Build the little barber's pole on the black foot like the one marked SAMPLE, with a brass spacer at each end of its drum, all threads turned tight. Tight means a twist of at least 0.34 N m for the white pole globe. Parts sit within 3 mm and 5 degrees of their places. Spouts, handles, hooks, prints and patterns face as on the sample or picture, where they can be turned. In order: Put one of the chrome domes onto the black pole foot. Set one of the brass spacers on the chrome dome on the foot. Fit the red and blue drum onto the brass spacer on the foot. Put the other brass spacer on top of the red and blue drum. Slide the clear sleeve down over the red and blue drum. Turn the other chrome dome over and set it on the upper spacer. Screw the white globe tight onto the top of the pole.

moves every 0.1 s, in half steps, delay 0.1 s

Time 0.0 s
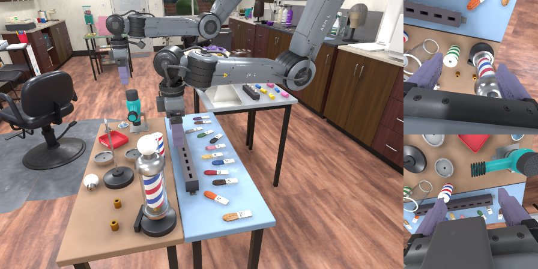C530 R416581507500600500480500598094e504532530 L477593409500600500519500402094e563551428

hold
R497496499499502512500 L496500511501492506500
R495490498498506529500 L490500526499482518500
R495488498496508545500 L493498543501470528500
R491480495496510559500 L494494551504458533500
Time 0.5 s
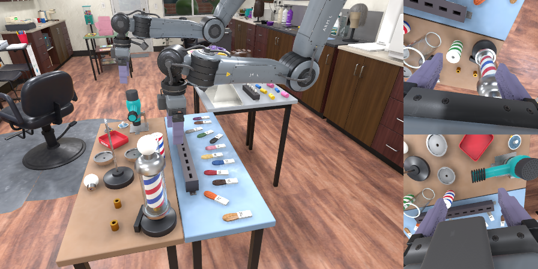C530 R415579506480598498484498599094e512539533 L476593414488599499532503405094e569553427

R489474496495512568500 L504486553508448533500
R490470493494512570500 L518480551513444529500
R493468494494512570500 L533474544518444520500
R493468494493512569500 L544470535525444513500
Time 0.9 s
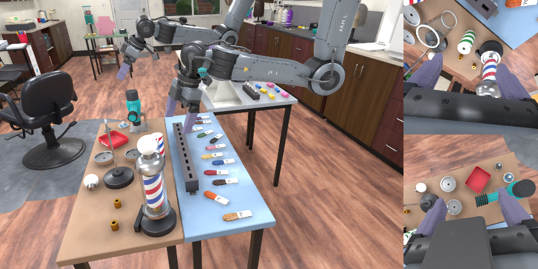C530 R413573505439579498493497600094e523546546 L478590424469595498561518423094e582554422

R496472495494510560500 L552466529530444508500
R499478498496506545500 L557466525531444506500
R500486500500504529500 L558464522533446505500
R498494501 L558464522532446503500
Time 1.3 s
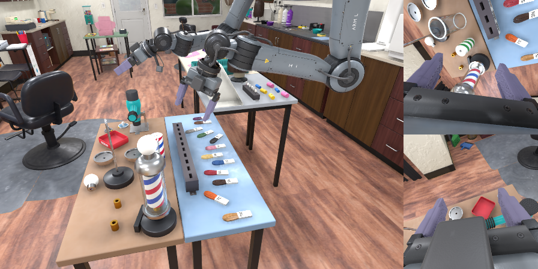C530 R413568504413549500500500600094e527546561 L490582430463593504585536462094e597553426

L558466522532446503500
L557464520530446504500
R500500500500500500500 L551470521526454504500
R500500500 L539476513519466503500
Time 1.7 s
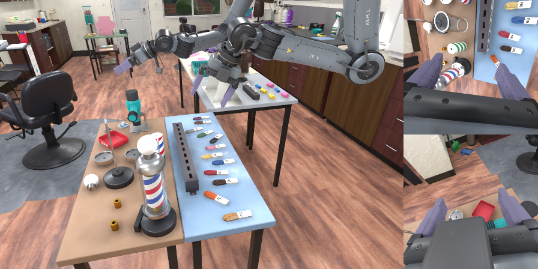C530 R413567505412547501501500600094e527546561 L503574435456589510590543508094e612549431

L522486510513480501500
L508496503
L501500502
hold
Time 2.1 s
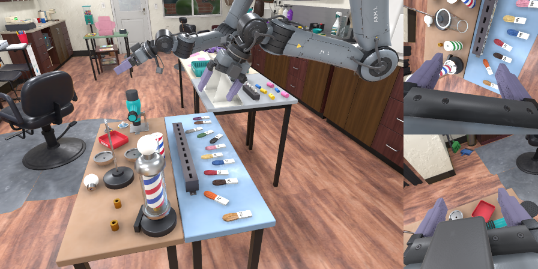C530 R413567505412547501501500600094e527546561 L507572437454588511588542523094e619546429

L500500500
B500500502
B500500509
B500500517
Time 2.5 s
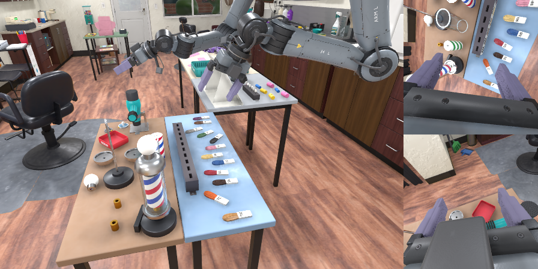C530 R412567503412547500500500600094e526546560 L507572436454588511587542523094e620546429

B500500526
B500499534
B499499542
B499499549
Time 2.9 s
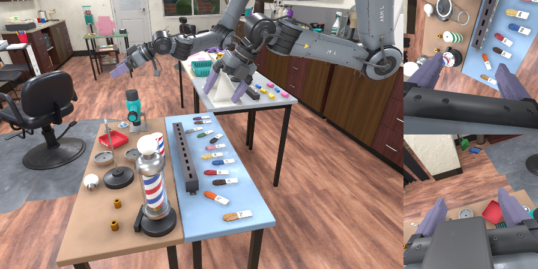C530 R412567489412547493492500600094e522546557 L512572430454588507585542530094e623546432

B500499556
B500499562
B499500568
B499500572
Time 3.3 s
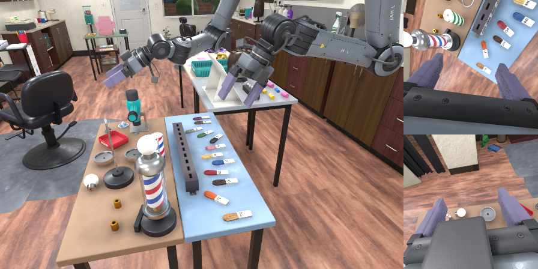C530 R414567460415547477474500597094e511546546 L523572420453588499579542545094e632546440

B500499576
B500498578
B499499580
B499499580
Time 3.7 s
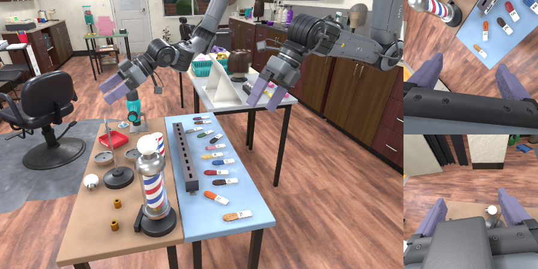C530 R425567422422547458452500588094e499546529 L540572408455588488566542562094e641546454

B499499581
B500499580
B500499578
B499499575
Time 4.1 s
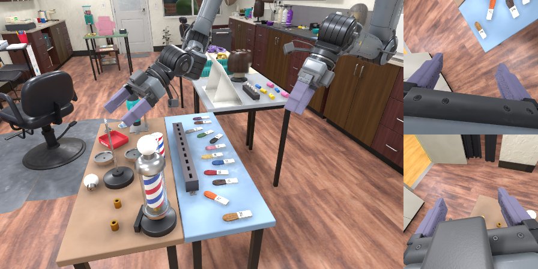C530 R446567386435547440432500574094e491546508 L561572401459588477549542576094e647546470

B499499572
B499499567
B500499562
B500499555
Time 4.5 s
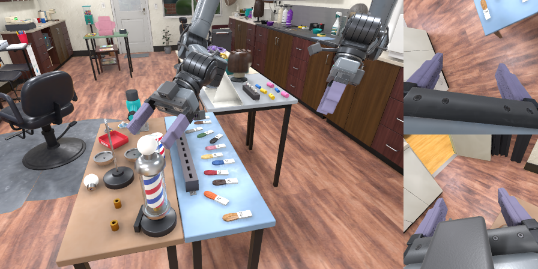C530 R473567357451547427417500556094e489546484 L581572399466588468529542586094e650546489

B500499549
B500500542
B500500534
B499500526
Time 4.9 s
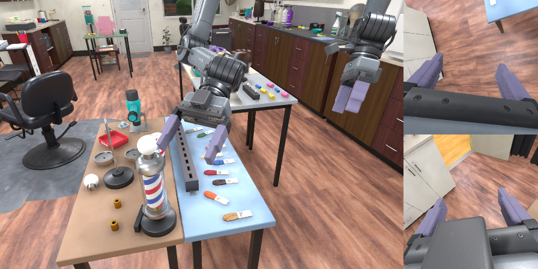C530 R490567345460547421411500545094e490546474 L592572400470588464519542589094e649546496

B499499517
B500500508
hold
hold
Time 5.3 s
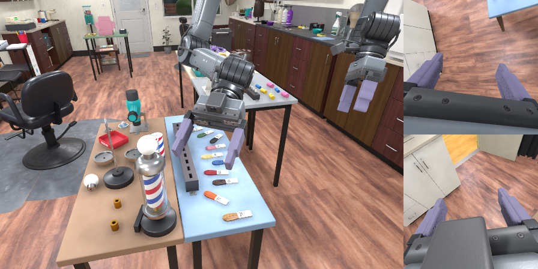C530 R496567341464547420409500541094e491546469 L596572400471588463515542589094e649546500

hold
R500500500
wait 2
R497500503
R481498522502502499500
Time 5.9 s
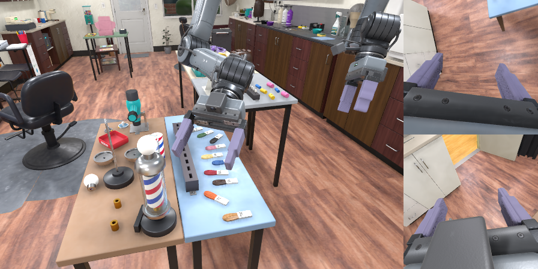C530 R496567342464547420409500541094e491546469 L596572401471588463515542589094e649546500

R463498545503506497500
R445498568505508496500
R434498582505508496500
R426498585505508496500
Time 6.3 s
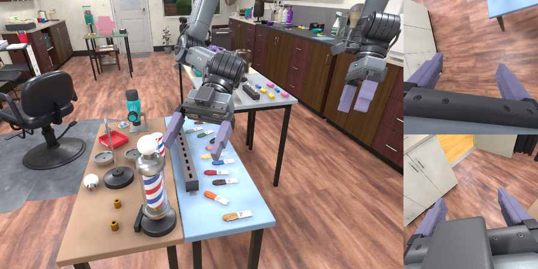C530 R489567350462550422410501544094e486546477 L596572400471588463515542589094e649546500

R428498585506510495500
R429498586506510495500e461478583
R429500586505510496500e464474586
R429502586506510495500
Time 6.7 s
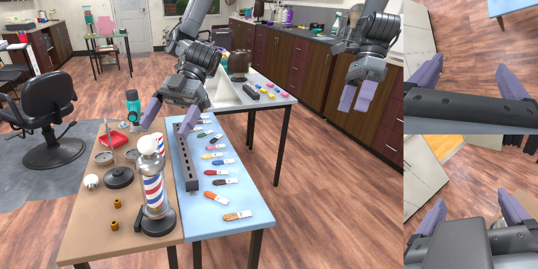C530 R473566369459554427414502550094e477543496 L596572400471588463515542589094e649546500

R431502586506510495500
R429504586506512495500
R427506587506512493500
R429508586506512493500
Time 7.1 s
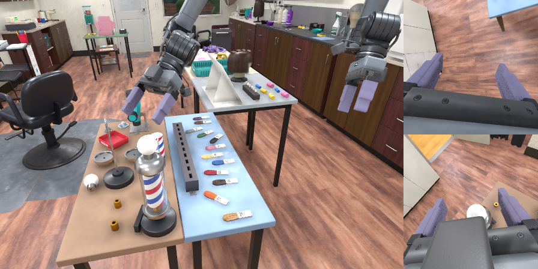C530 R455567391455560434419503558094e474536519 L596572401471588463515542589094e649546500

R429510586508512494500e517478567
R429512586508512494500e517478558
R427512587507512492500e521482552
R430512588507512492500e520484544
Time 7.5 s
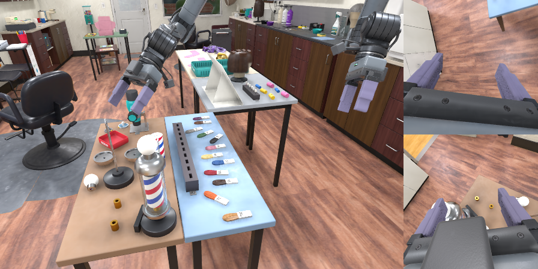C530 R441569407453565440424503564094e477532530 L596572401471588463515542589094e648546500

R430512588508512494500e515482537
R431514586508512494500e510480533
R429512586508514494500e504480529
R429512586507514492500e501480526
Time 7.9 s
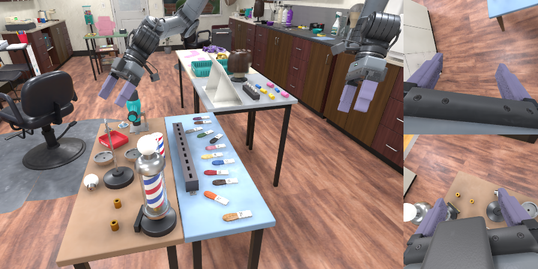C530 R425571426451570449430503571094e481528539 L596572401471588463515542589094e648546500

R430512588507512492500e499480522
R431512586508512494500e496478520
R432512587508512494500e492480517
R431512586508512494500e489480514
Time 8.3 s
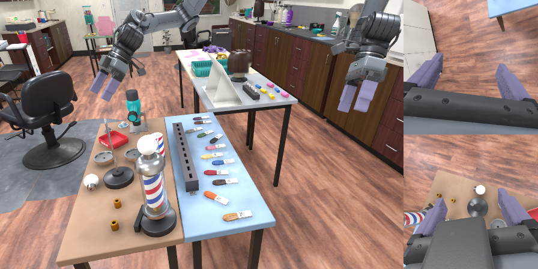C530 R410574446450576458437502578094e480524544 L596572401471588463515542589094e648546500

R431518586507512492500e486482508
R437536579506512495500e488488503
R446558570506510495500
R465582549505508496500
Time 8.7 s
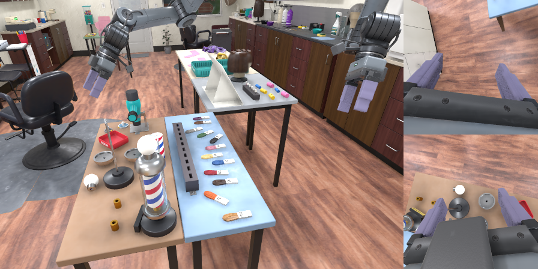C530 R394579464451580466445501583094e478520546 L596572401471588463515542589094e649546500

R478596525
R491606510
R499604503
R502586499
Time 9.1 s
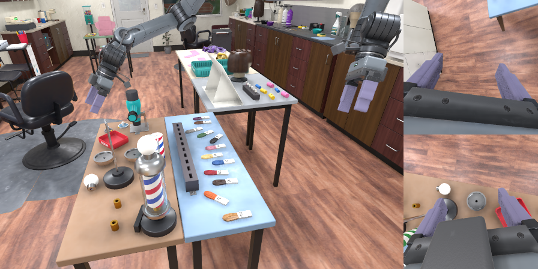C530 R389599471451582470448501585094e478524542 L596572401471588463515542589094e649546500

R504562498
R501532497
hold
R500500500
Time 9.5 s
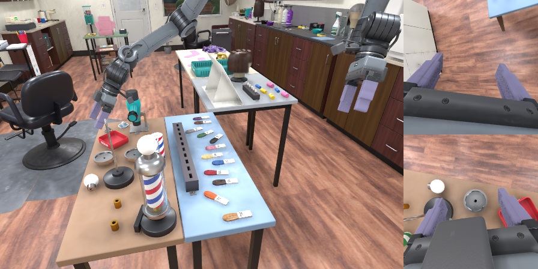C530 R389613471451582469448500585094e478528537 L596572401471588463515542589094e649546500

hold
hold
R500508500e496502500 L500508500e498506501
R500520500e496516500 L500520500e498518501
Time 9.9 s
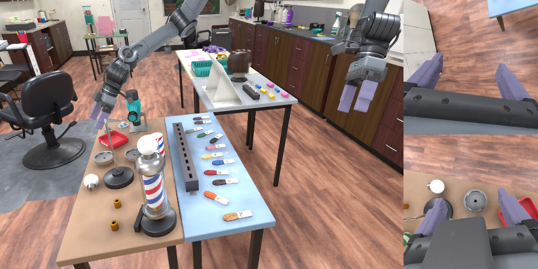C530 R389614471451582470447500585094e478529537 L596572400471588463515542589094e649547500

R500534500e498532501 L500534500e499532503
R501546497e499542498 L502546499e495538504
R499548498e498544496 L500550500e493540508
R500546500e499544498 L500546500e495540504
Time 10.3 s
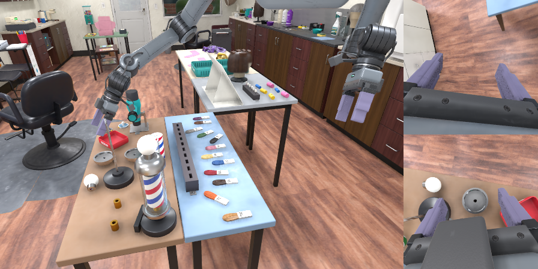C530 R389622471451582470448500585094e478534537 L596580401471588463515542589094e648552501

R501542502e500542500 L500542500e500540500
R501540502e500540500 L500538500e502540499
R500538500e500540500 L500538500e502540499
R500540500e500540500 L500540500e500540500
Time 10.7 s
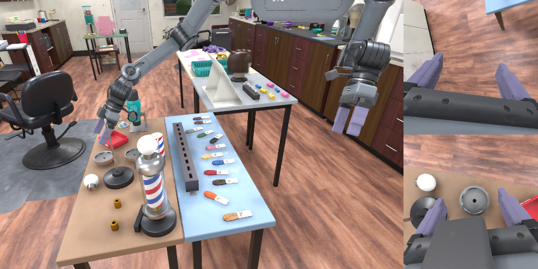C530 R389632471451582470448500585094e478546537 L596591401471588463515542589094e647563501

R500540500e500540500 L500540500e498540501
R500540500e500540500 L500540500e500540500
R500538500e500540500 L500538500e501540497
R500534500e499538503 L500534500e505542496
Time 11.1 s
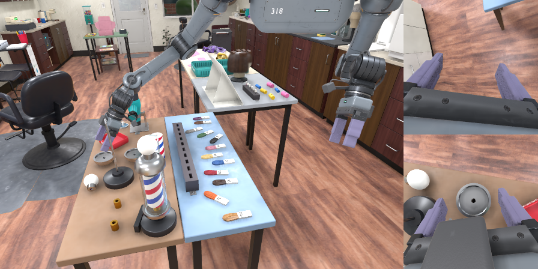C530 R389640471451582470448500585094e478553537 L596599401471588463515542589094e647570501

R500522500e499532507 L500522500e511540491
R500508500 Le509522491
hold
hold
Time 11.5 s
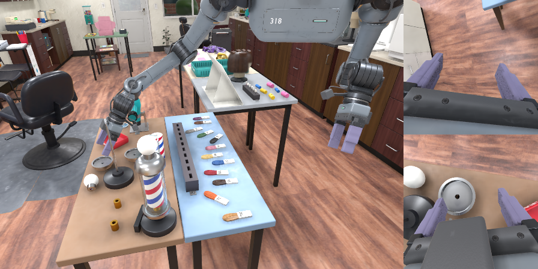C530 R389644471451582469447500585094e478559538 L596602401471588463515543589094e649577500

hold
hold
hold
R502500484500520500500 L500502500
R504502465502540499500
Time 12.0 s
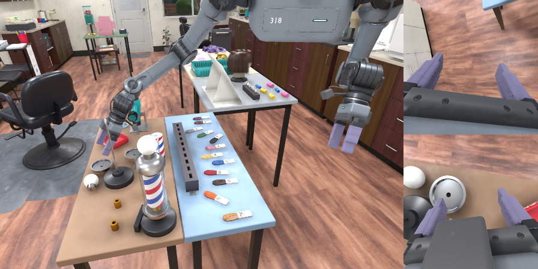C530 R389644471451582470447500585094e478559538 L596602401471588463515542589094e649577500

R509504446502554499500
R509502441500562500500
R511500451500554500500
R509500465500538500500
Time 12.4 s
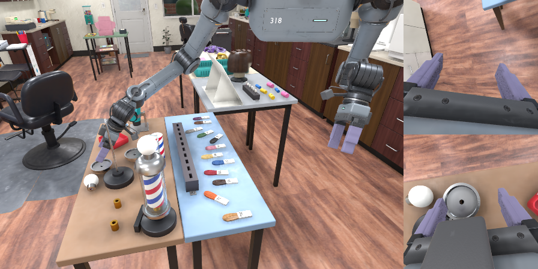C530 R391645460443582493488500599094e481570523 L596603400471588463515542589094e649577500

R503500483500520500500
hold
hold
hold
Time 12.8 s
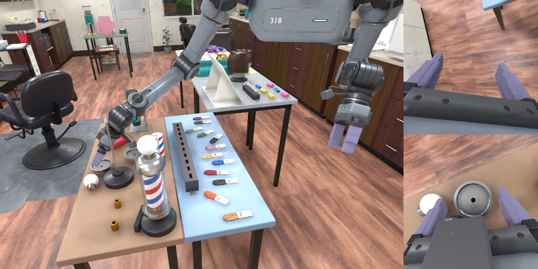C530 R391644457443582501501500600094e481571520 L596603400471588463515542589094e649577500

R500518500501500502500
R500536500
R499544498
R499544498
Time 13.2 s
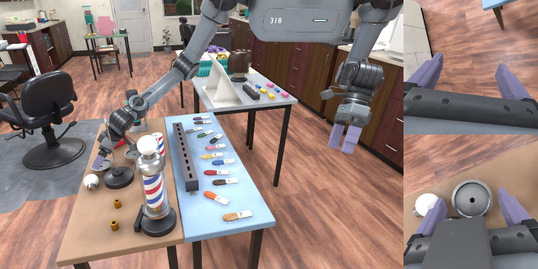C530 R391648457442582501501500600094e480571519 L596603401471588463515542589094e649577500

R500538500
R501528502
R501516502
hold
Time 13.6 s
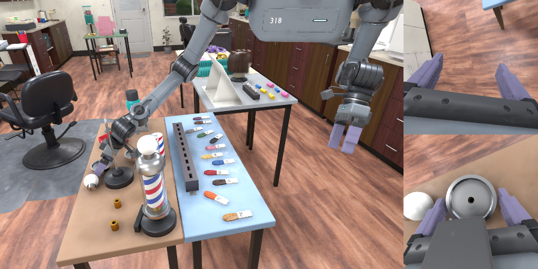C530 R391657457442582501501500600094e480572515 L596603401471588463515542589094e649577500

hold
hold
R500500500500500500486
hold
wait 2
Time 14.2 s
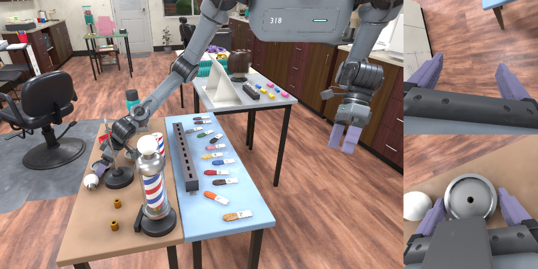C530 R391657457442582501501500600094e480572515 L596603401471588463515542589094e649577500

hold
hold
R500484500e496494511
R500458500500498500500e497490523
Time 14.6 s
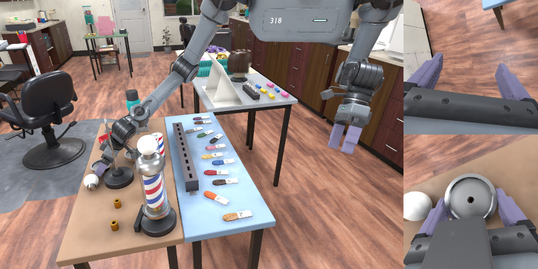C530 R391657457442582501501500600086e480572515 L596603401471588463515542589094e649577500

R498428501500486500500e504486542
R499404503500468500500e509480559
R498394505500454500500e511476563
R495390504500446500500e505474555
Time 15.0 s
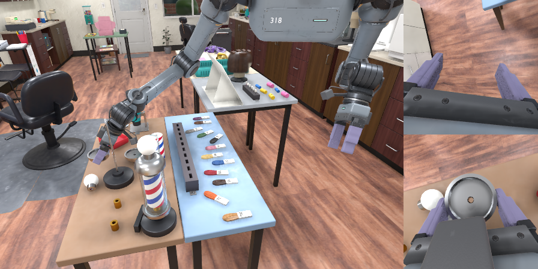C530 R391640457443582492485500599086e480569524 L596603401471588463515542589094e648577500

R497390503500444500500e495472544
R500390504500444500500e484466538
R501390506500444500500e469458534
R501390506500444500500e458448530 L500500500
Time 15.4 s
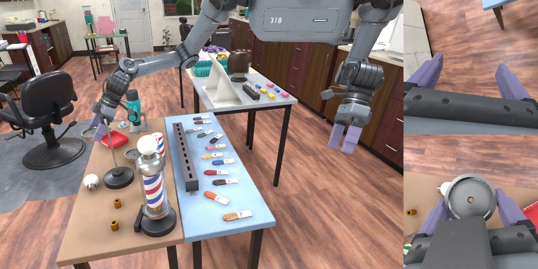C530 R391616458451582469446500584086e480562534 L596603401471588463515542589094e648577500

R504392505500444500500
R509390500502444499500
R524404485501448497500e449434518
R549430458499456498500e462442517
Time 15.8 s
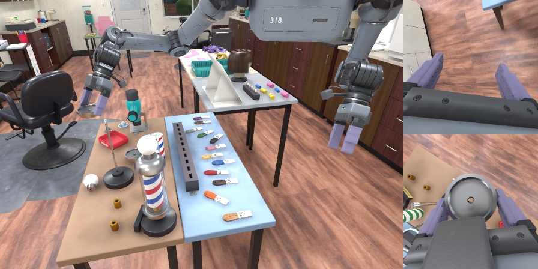C530 R394590458470582451414499551086e467547541 L596603401471588463515542589094e648577500

R572462440499466498500e478472505
R580490429500476500500e490498491
R567506435498486501500
R548516455497492499500
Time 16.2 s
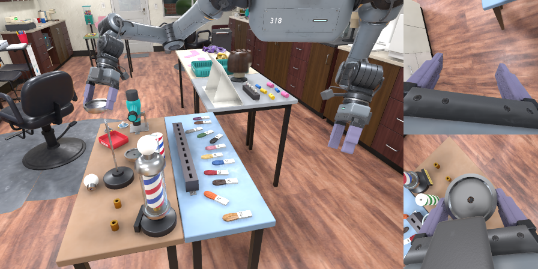C530 R408586446479582447406499535086e464543541 L596603401471588463515542589094e649577500

R525518478499496498500
R509508491
hold
hold
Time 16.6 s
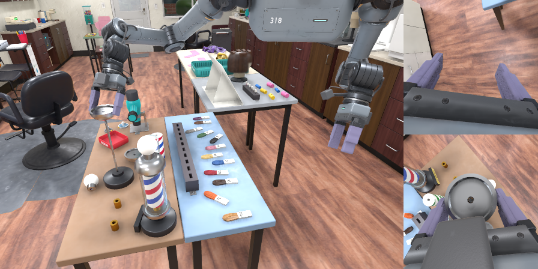C530 R413589441481582446405500532086e465545539 L596603401471588463515542589094e649577500

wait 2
R498508501
R498518501500498500500
R501524502
R503528501
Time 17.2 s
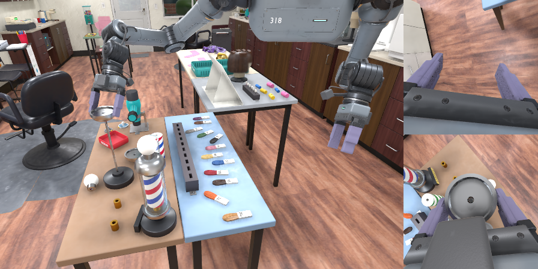C530 R413591441482582446405500532086e465546539 L596603401471588463515542589094e649577500

R500542500
R500558500
R500574500
R500582500
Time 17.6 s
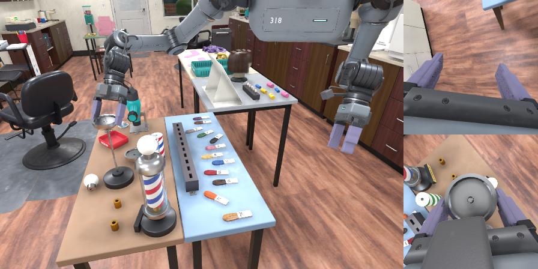C530 R413600441482582446405500532086e468549539 L596603401471588463515542589094e649577500

R500584500
R500584500
R500584500
R500584500
